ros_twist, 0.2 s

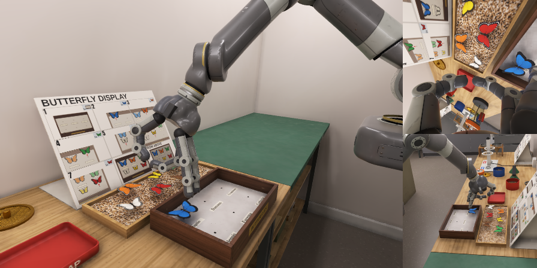R 544 467 936, 31 42 -85, -88 -22 -42, 8, tips 0 -16 158, 30 124 157, 0 15 160, -30 124 157. Base. Camera 131 819 1156, 57 -78 -26, -80 -60 5

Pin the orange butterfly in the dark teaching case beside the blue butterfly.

twist: {linear: {x: 0.098, y: 0.025, z: -0.028}, angular: {x: -0.03, y: 0.17, z: -0.25}}
gripper: {position: 0.008}
thumb: {thumb_x: 0.000, thumb_y: 0.000, thumb_z: 0.000}
index: {index_x: 0.000, index_y: 0.000, index_z: 0.000}
middle: {middle_x: 0.000, middle_y: 0.000, middle_z: 0.000}
ring: {ring_x: 0.000, ring_y: 0.000, ring_z: 0.000}
cmd_vel: {linear: {x: 0.000, y: 0.000}, angular: {z: 0.00}}
